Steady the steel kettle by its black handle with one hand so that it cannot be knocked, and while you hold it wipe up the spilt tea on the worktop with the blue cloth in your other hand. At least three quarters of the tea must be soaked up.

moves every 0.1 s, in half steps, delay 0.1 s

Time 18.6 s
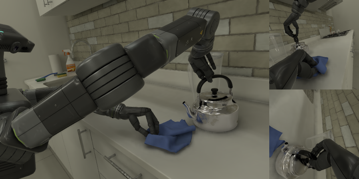C517 R558539409543590507484500599015t516530624i522560625m505561625r488557621l473557609e487512333 L509577393544577453412547494000t514462624i522451625m503451625r488454621l473451609e418555477

L549502531
L552502497
Rt499520493i499489496r501498500 L541502464
L520502446
L494502442
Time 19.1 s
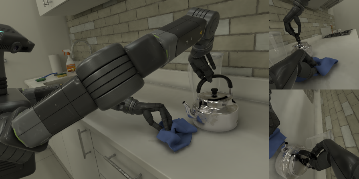C517 R558539409543590507484500599015t516530624i521560625m505561625r488557622l473557609e487512333 L519577392544577454412547494000t514462624i522451625m503451625r488454621l473451609e422552469

L474502450
L461502475
L456502515
L457502550
L466502571
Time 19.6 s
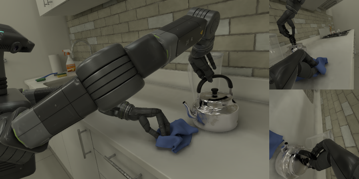C517 R558539409543590507484500599015t516530624i521560625m505561625r488557622l473557609e487512333 L512577386544577454412547494000t514462624i522451625m503451625r487451623l473451609e420555472

L479502568
L488502555
R497496497 L493502536
L494502519
hold
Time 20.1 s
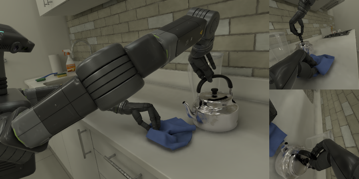C517 R558539409543590507484500599015t516530624i521560625m505561625r488557622l473557609e487512333 L508577399544577453412547494000t514462624i522451625m503451625r487452622l473451609e415554482

hold
hold
L499488507
L501476517
L505454525502498501500t508456473i495527485m503514492
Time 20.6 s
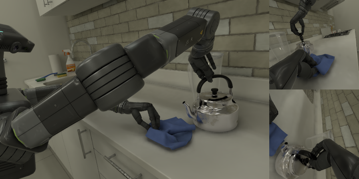C517 R558539409543590507484500599015t516530624i521560625m505561625r488557622l473557609e487512333 L508576399544577454412547494000t514462624i522451625m503451625r488453622l473451609e415552482

L505438531t506462480i496523488m502512494
L506428536502500504500t505469485i497519491m502510495
L508434543502500504500t503476490i497515493m501508496
R496496502 L512448557505498507500
L516462574508498509500
